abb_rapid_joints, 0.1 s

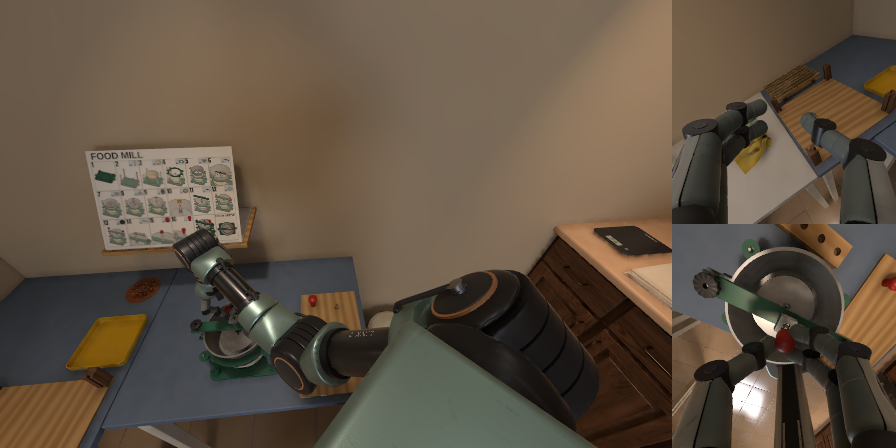R joints 35 -11 72 -10 -108 107, 588 -154 266, 0 -1 -100, -24 -97 1, 8, tips 0 -15 145, 12 13 146, -12 7 146. L joints -18 11 128 -31 -52 108, 508 368 364, 84 43 -34, 29 -87 -39, 32, tips 0 25 145, 12 -24 147, -12 -24 147. Torso joints 925. Base. Head -48 40. Camera 111 -62 896, 51 -57 -64, -75 -66 0
T_ROB_R: MoveAbsJ [35.4,-10.9,71.9,-9.6,-107.7,107.5], vmax, fine, tool0;
T_ROB_R: g_MoveTo 8.4;
T_ROB_R: Set_thumb [0.0,-15.2,145.2];
T_ROB_R: Set_index [11.5,13.2,146.3];
T_ROB_R: Set_middle [-11.5,7.5,146.2];
T_ROB_L: MoveAbsJ [-17.5,11.1,127.9,-31.4,-51.8,108.4], vmax, fine, tool0;
T_ROB_L: g_MoveTo 32.2;
T_ROB_L: Set_thumb [0.0,25.1,145.4];
T_ROB_L: Set_index [11.5,-24.4,147.0];
T_ROB_L: Set_middle [-11.5,-24.0,146.7];
Set_torso [924.6];
Set_base [0.0,0.0,0.0];
Set_head [-48.4,40.0];

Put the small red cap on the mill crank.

T_ROB_R: MoveAbsJ [34.9,-10.4,70.0,-8.8,-105.5,107.7], vmax, fine, tool0;
T_ROB_R: g_MoveTo 0.0;
T_ROB_R: Set_thumb [0.0,-5.4,141.4];
T_ROB_R: Set_index [11.5,4.7,143.1];
T_ROB_R: Set_middle [-11.5,3.2,144.6];
T_ROB_L: g_MoveTo 32.8;
T_ROB_L: Set_thumb [0.0,25.7,145.3];
T_ROB_L: Set_index [11.5,-24.5,147.0];
T_ROB_L: Set_middle [-11.5,-24.8,146.7];
